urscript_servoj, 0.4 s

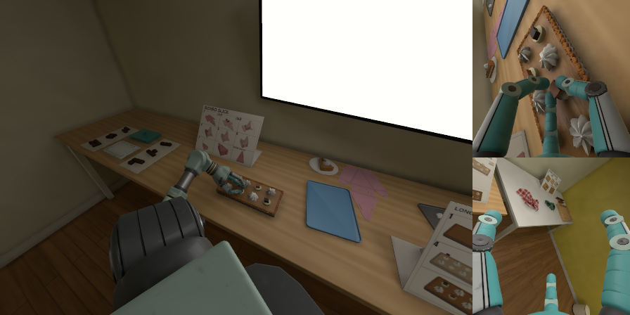R joints 141 -11 51 139 44 132 87, 258 -469 581, 84 -45 -29, -32 -86 40, 142, tips 0 -82 147, 71 41 147, -71 41 147. L joints -10 37 44 95 125 -113 32, 368 480 55, 57 -56 -60, -82 -40 -40, 14, tips 0 16 146, 10 -6 145, -16 -10 147. Torso joints 353. Base. Head 56 37. Camera 71 74 621, 44 66 -61, 83 -56 0
servoj([2.4561, -0.1863, 0.8939, 2.4279, 0.7700, 2.3072, 1.5229]) # right
rq_move(0) # right
set_thumb([0.000, -0.082, 0.147]) # right
set_index([0.071, 0.041, 0.147]) # right
set_middle([-0.071, 0.041, 0.147]) # right
servoj([-0.1705, 0.6541, 0.7639, 1.6606, 2.1734, -1.9741, 0.5561]) # left
rq_move(229) # left
set_thumb([0.000, 0.016, 0.146]) # left
set_index([0.010, -0.006, 0.145]) # left
set_middle([-0.016, -0.010, 0.147]) # left
set_torso([0.353])
set_base([0.000, 0.000, 0.0000])
set_head([0.9810, 0.6525])

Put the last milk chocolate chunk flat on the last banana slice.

servoj([-0.1727, 0.6614, 0.7638, 1.6672, 2.1790, -1.9714, 0.5650]) # left
rq_move(231) # left
set_middle([-0.016, -0.009, 0.147]) # left
set_base([0.000, 0.000, 0.0004])
